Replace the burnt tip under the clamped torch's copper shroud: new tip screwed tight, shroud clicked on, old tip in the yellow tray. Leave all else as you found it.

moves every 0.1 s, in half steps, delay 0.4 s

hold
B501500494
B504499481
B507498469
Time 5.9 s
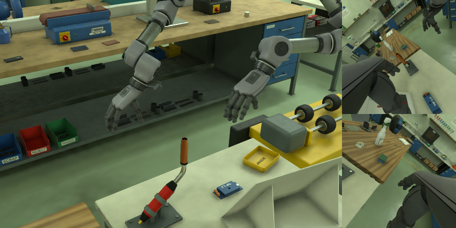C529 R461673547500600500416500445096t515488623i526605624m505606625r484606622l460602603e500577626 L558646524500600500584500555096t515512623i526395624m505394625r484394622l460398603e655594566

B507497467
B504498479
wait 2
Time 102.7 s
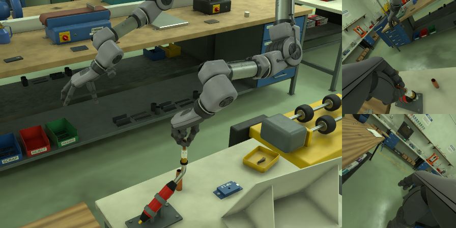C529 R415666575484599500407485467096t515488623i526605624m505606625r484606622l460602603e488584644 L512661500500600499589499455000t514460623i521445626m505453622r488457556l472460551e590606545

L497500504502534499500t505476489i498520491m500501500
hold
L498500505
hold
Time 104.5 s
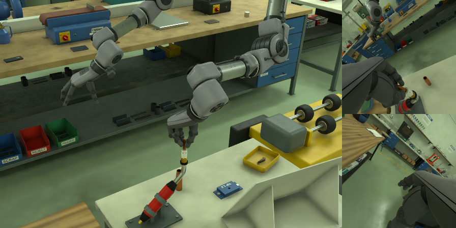C529 R414666575485599500407485467096t515488623i526605624m505606625r484606622l460602603e488583644 L511661500501600499586498449012t515467623i522438625m505444624r488459558l473461553e588605544

L497500499499382503500
L497500499498384501500
L500500500497386499500
L498500501497384499500
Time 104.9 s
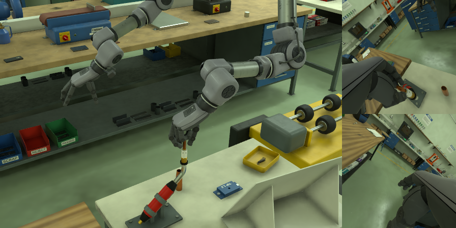C529 R415666576485599500407486467096t515488623i526605624m505606625r484606622l460602603e488583644 L511661501501600501594499533015t515468625i522438625m505438625r489460565l473462559e597614560

L497500499499384498500
L497498499499386498500
L497498499498382496500
L497500499498382496500
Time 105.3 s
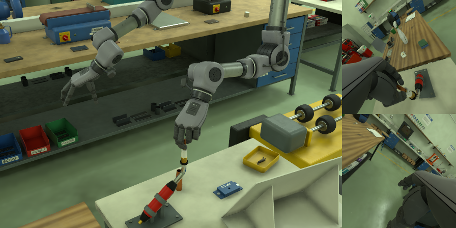C529 R415666576485599500407485467096t515488623i526605624m505606625r484606622l460602603e488584644 L511661501499600501536499593014t515468625i522438625m505439625r489460566l473462559e582618575

L497498499499384498500
L499498498501384497500
L499496498501386497500
L500494500501410497500
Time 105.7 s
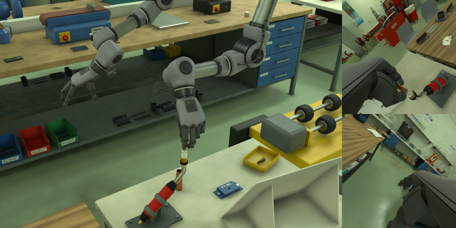C529 R415666576484599500407485467096t515488623i526605624m505606625r484606622l460602603e488584644 L511661501499600501452499588014t515467625i522438625m505439625r489460566l473462559e561612573

L501494502501454497500
hold
hold
hold
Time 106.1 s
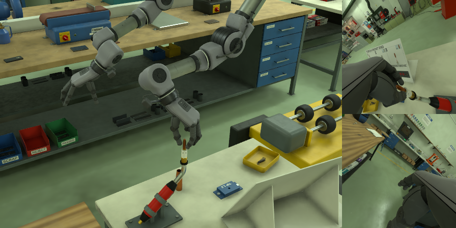C529 R414666576484599500407485467096t515488623i526605624m505606625r484606622l460602603e488584644 L511662500499600500405499531014t515467625i522438625m505439625r489460566l473462559e546601563

hold
L500500500500498500500t500497500i500502500m500501500
Lt500494500i500505500m500504500
Li500505500m500504500
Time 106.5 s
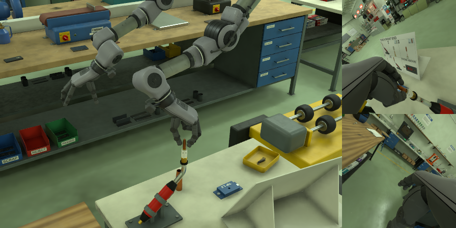C529 R415666575485599500407485467096t515488623i526605624m505606625r484606622l460602603e488584644 L511661501500600500401500511014t515467625i522438625m505439625r489460566l473462559e542595560

Lt500494500i499506500m500505500
Lt500499499i499506499m500505500
Lt500500499i500501499m500505500
L502502499i500500499m500505500
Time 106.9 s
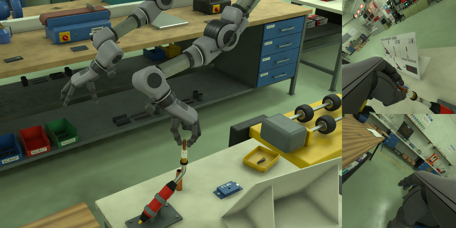C529 R415666575485599500407485467096t515488623i526605624m505606625r484606622l460602603e488584644 L511661501500600500401500510010t515465625i522440626m505440625r489460566l473462559e541595559

L500502500500510500500t501490498i500504499m500501499
L500500500500550500500t502479493i499510497m500504496r500500498l500500498
L500502500500590500500t503477492i499512496m500506495r500500497
L503502501500610500500t503478491i499513495m500508495l500500497
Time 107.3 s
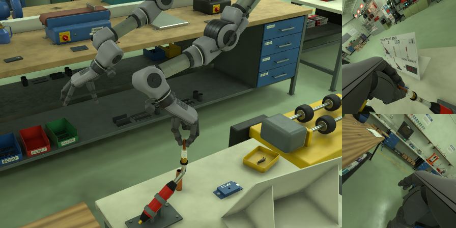C529 R415666575485599500407485467096t515488623i526605624m505606625r484606622l460602603e488584644 L511661501500600500401500511004t515465625i521443625m505447625r489460566l473462559e541595559

L503500501500616500500t504476490i499515494m500508496r500500497
L502500499498614501500t504474488i499516493m500509495r500500497l500500498
L504502498498616501500t504473487i499517492m500507496l500500498
L504500498500614500500m500506497r500500497l500500498
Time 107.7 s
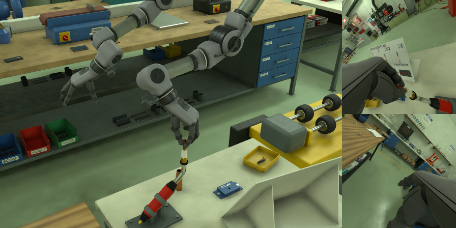C529 R414666576485599500407485467096t515488623i526605624m505606625r484606622l460602603e488583644 L511661501500600501416500554000t514461624i521444626m505448624r489460563l473462558e553608569

L503500496500616500500i499517493l500500498
L503500496499614503500
L501500497499614503500m500504498r500499498l500499498
L500500496501616502500
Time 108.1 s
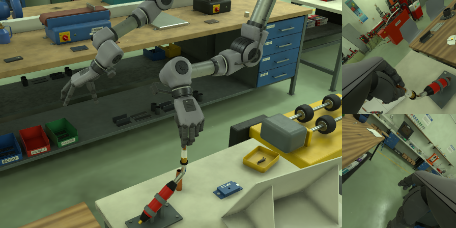C529 R414666576485599500407486467096t515488623i526605624m505606625r484606622l460602603e488583644 L511661501500600501488499599000t514460624i521444625m505451622r489460560l473462555e575617576

L498500496501618502500
L498500496501614502500i499518492r500499499l500499499
L498500496503614501500
L496500497503614501500
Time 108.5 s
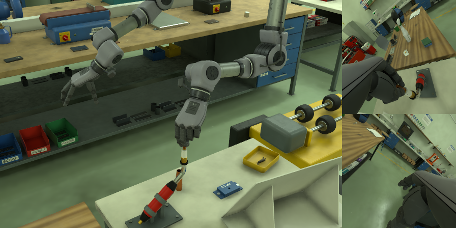C529 R415666576485599500407486467096t515488623i526605624m505606625r484606622l460602603e488584644 L511661501501600500558499581000t514460624i521444626m505451623r489460558l473462553e589618571

L497500499503614501500t505473488r500499499l500499499
L496500500503616501500
L496500500503612501500m500503499
L496500500503606501500
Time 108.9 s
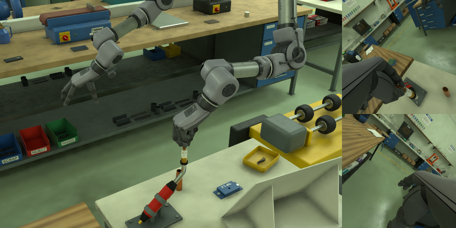C529 R415666575485599500407485467096t515488623i526605624m505606625r484606622l460602603e488584644 L512661501502600499600498496000t514460624i521444626m505451623r488458556l472461552e595608548

L496500502503596501500
L496500505502574499500
L497500506502536499500
L497500506i498519491
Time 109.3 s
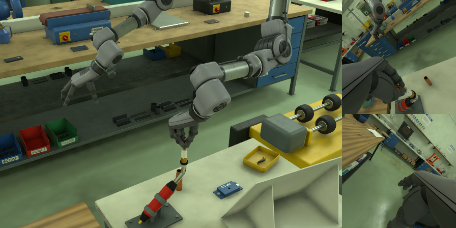C529 R415666575484599500407485467096t515488623i526605624m505606625r484606622l460602603e488584644 L512661500501600499570499428000t514460624i521444626m505451623r488457556l472460551e577601541

hold
hold
Lt502486495i499510497m500501500
L497500506502498499500t500499500i500499500m500499500
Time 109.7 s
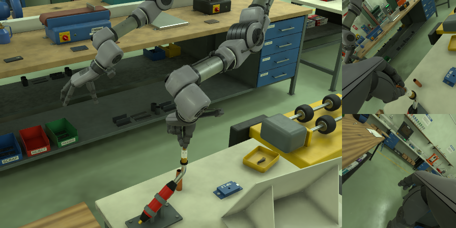C529 R415666575484599500407485467096t515488623i526605624m505606625r484606622l460602603e488584644 L511661500499600500525500403000t514459624i521444626m505451623r488457556l472460551e557590538

Lt500501500
L498500505500494500500i500499500
L499502503500462500500t500499499m500498500
L500502500500426500500t500499499i500499500m500497500
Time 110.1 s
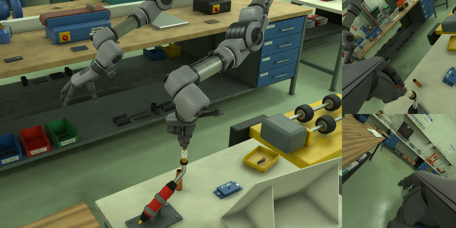C529 R415666575485599500407485467096t515488623i526605624m505606625r484606622l460602603e488584644 L511661500500600500525500403000t514461625i521444626m505451623r488457556l472460551e557590538

L501502502500406500500t500503499i500495499m500494500r500500501
L502500504501394502500t501505500i501494499m500490502r500502505l500501504
L502500504502384504500t501506499m500490502r500503506l501503505
L501500502502384504500t501503500i500499500m500494502r500502507l501502506
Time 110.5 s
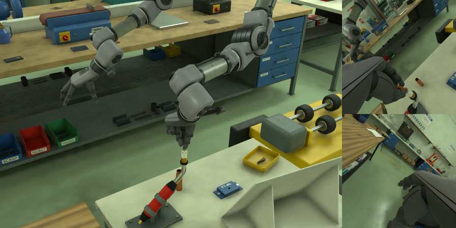C529 R414666575485599500407485467096t515488623i526605624m505606625r484606622l460602603e488584644 L511661500501600499551499414003t514463624i521442626m505449623r488457556l472460551e568597540

L496500502501384502500t500501500i500502500m500498501r500501506l500501505
L496500502499382503500r500500504
L498500501499384503500l500500502
L500500500499384503500t500499500
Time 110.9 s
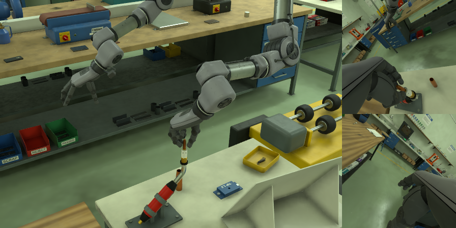C529 R415666575485599500407486467096t515488623i526605624m505606625r484606622l460602603e488583644 L512662500501600500598498479016t515468624i522436625m505439625r489460562l473462556e593607547

L497498499498384501500
L497500499497384499500
L497500499499384498500
L497500499499384498500r500500501
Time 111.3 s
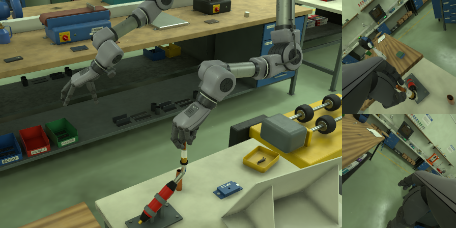C529 R415666576485599500407486467096t515488623i526605624m505606625r484606622l460602603e488583644 L511661501500600501579499561015t515468624i522438625m505438625r489460565l473462559e595616564

L497500499499384498500
L497500499499384498500
L497498499498382496500
L497498499498382496500
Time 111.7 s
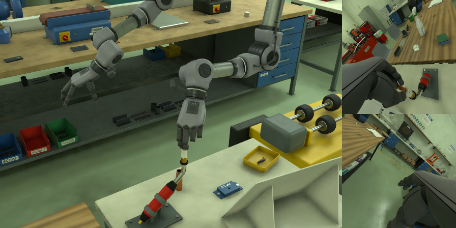C529 R415666576484599500407485467096t515488623i526605624m505606625r484606622l460602603e488584644 L511661501500600501504499600014t515468624i522438625m505438625r489460566l473462559e577618575

L497498499499384498500
L499496498499382498500
L502496499501410497500
L503496501501456497500
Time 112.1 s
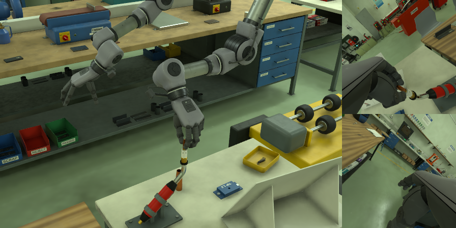C529 R414666576484599500407485467096t515488623i526605624m505606625r484606622l460602603e488584644 L511662501499600500427499568014t515468624i522438625m505438625r489460566l473462559e555609570

L502498504502488499500
hold
hold
hold
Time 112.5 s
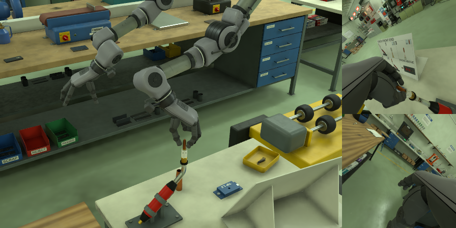C529 R414666575484599500407485467096t515488623i526605624m505606625r484606622l460602603e488584644 L511661500500600499401500513014t515468624i522438625m505438625r489460566l473462559e543597561

Lt500499500i500501500m500502500
L500500500500498500500t500496500i500504500m500505500
L499500498500500500500m500505500
Lt500496500i500504500m500505500
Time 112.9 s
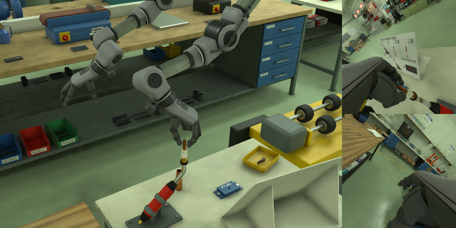C529 R415666576485599500407485467096t515488623i526605624m505606625r484606622l460602603e488584644 L511661501500600500401500511014t515468624i522439625m505438625r489460566l473462559e542595560

L500500500t500496500i500504500m500505500
Lt500501500i500504500m500505500
Lt501499500i500501500m500501500
L500502500500508500500t502489496i500505498m500504497r500500498l500500499
L500502500500548500500t503478492i499509496m500508495r500500497l500500497
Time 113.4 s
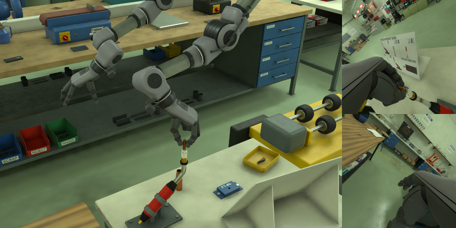C529 R415666576485599500407485467096t515488623i526605624m505606625r484606622l460602603e488584644 L511661500500600500401500511007t515465624i521442625m505444625r489460566l473462559e541595559

L500502500500592500500t503472487i499513494m500511493
L501500502500612500500t503477490i499511495m500509495r500500497
L503500501500616500500t503476489i499513494m500509495r500500497l500500498
L504500498498614501500i499515494m500505498l500500498
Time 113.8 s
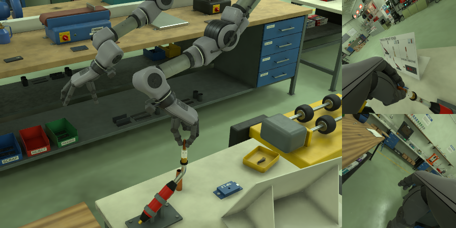C529 R414666575484599500407485467096t515488623i526605624m505606625r484606622l460602603e488584644 L511661500500600500402500518002t515463624i521444625m505447625r489460565l473462559e544599562

L504500498498616501500t503476489i499516493r500500497l500500498
L504500498498616501500l500499498
L503500496498614501500m500503498r500499497l500499498
L501500497501614502500
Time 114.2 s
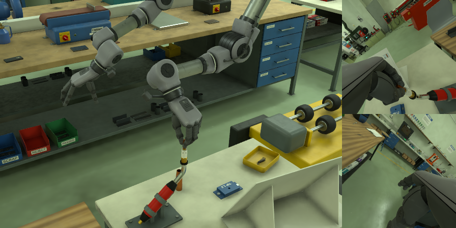C529 R414666576485599500407485467096t515488623i526605624m505606625r484606622l460602603e488583644 L511662501500600501446499584000t515460623i521444625m505453622r489460562l473462555e564614574

L501500497501614502500r500499498l500499498
L500500496499616503500
L498500496501614502500
L498500496501616502500m500502500r500499499l500499499
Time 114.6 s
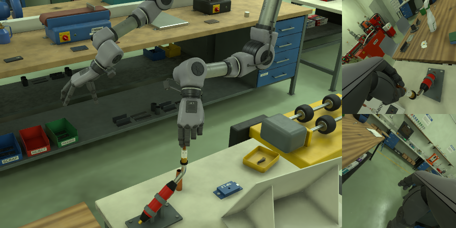C529 R415666576485599500407486467096t515488623i526605624m505606625r484606622l460602603e488583644 L511662501501600500530499595000t515460623i521444625m505453622r488459558l473461553e585618573

L496500497501614502500
L497500499503614501500
L497500499503616501500
L496500500503616501500
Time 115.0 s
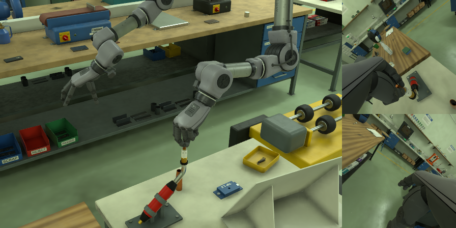C529 R415666575485599500407485467096t515488623i526605624m505606625r484606622l460602603e488584644 L512662501501600500593499538000t515460623i521444625m505453622r488459557l472461551e597613557

L496500500503612501500
L496500500503602501500
L496500502502594499500
L496498505502574499500
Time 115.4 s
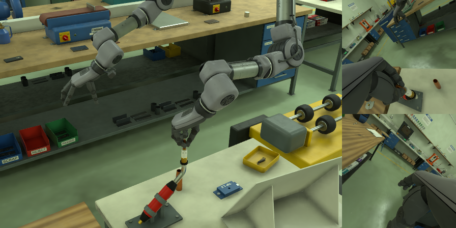C529 R415666575484599500407485467096t515488623i526605624m505606625r484606622l460602603e488584644 L512662500501600498589498454000t515460623i521444625m505453623r488458556l472460551e584604543

L497498506504538498500
hold
hold
Lt502481492i499514495m500501500r500499500
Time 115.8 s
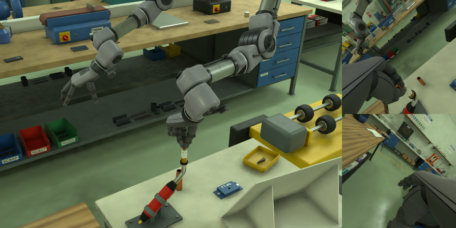C529 R414666575484599500407485467096t515488623i526605624m505606625r484606622l460602603e488584644 L511662500500600499535499406000t515459623i521444625m505452623r488458556l472460551e559592538

L497500506500498500500t500492497i500505498
Lt500501500i500499500m500499500r500501500
L497500504502494499500r500501500
L499500503502464499500i500499500m500498500
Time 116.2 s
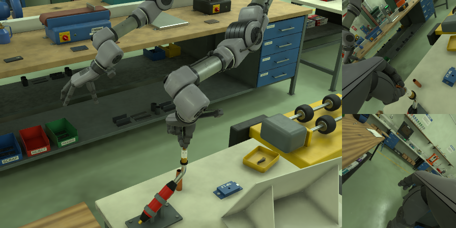C529 R415666575485599500407485467096t515488623i526605624m505606625r484606622l460602603e488584643 L511662500500600500525500403000t515460623i521444625m505453623r488458556l472460551e556589538

L499500503500430500500t500499500i500499500m500497501
L504502503501408502500t500501499i500498499m500496500
L501502502501396502500t501504500i501495500m500491501r500501502l500501502
L502502504501386502500t501505499i500495500m500487501r500501505l501502505
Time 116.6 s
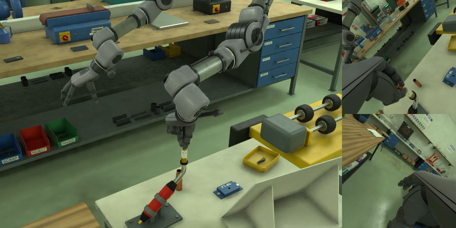C529 R415666575485599500407485467096t515488623i526605624m505606625r484606622l460602603e488584644 L511662500500600500527499404000t515463624i521443625m505453623r488458556l472460551e557590538

L500500504501384502500t500504501m500487502r500502506l501503506
L498498501501384502500t500501501i500500501m500494502r500501506l500502505
L497500499499384503500i500501500m500500501r500500505l500500504
L498500501499384503500i500502500
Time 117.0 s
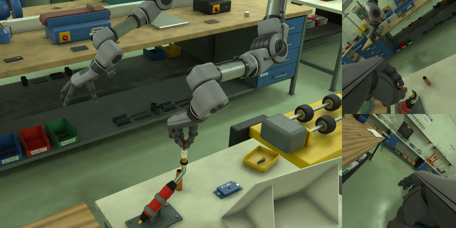C529 R415666575485599500407485467096t515488623i526605624m505606625r484606622l460602603e488583644 L511662500502600499585498448008t515465624i522439625m505446623r488459557l472460552e588605544

L498500501498384501500r500500502
L497500499498382501500l500500501
L497500499497384499500
L497500499497384499500
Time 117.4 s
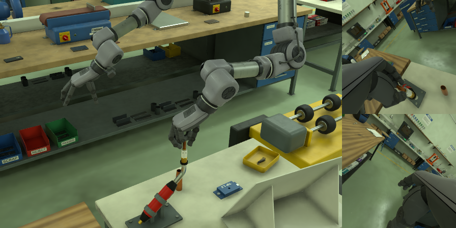C529 R415666575485599500407486467096t515488623i526605624m505606625r484606622l460602603e488583644 L511662500502600501598498520016t515468624i522437626m505437625r489460564l473463558e597612555

L497500499497382499500
L497500499499386498500
L497500499499382498500
L497498499498386496500
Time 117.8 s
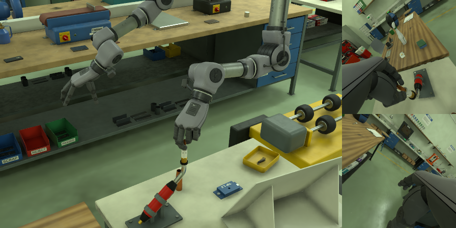C529 R415666576485599500407485467096t515488623i526605624m505606625r484606622l460602603e488584644 L511662501500600502548499587014t515467625i522439625m505439625r489460566l473462559e588618572

L497498499500384496500
L497498499501384497500
L499496498499386498500
L500496500501408497500
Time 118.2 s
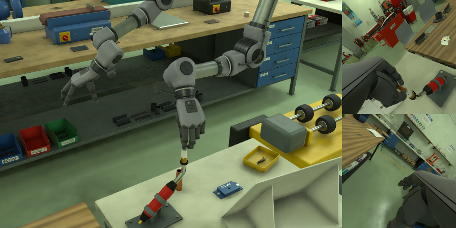C529 R415666576484599500407485467096t515488623i526605624m505606625r484606622l460602603e488584644 L511662501499600501453499588014t515467625i522439625m505439625r489460566l473462559e561613573

L501496502501452497500
L501498502502486499500
L504500503502498499500
hold
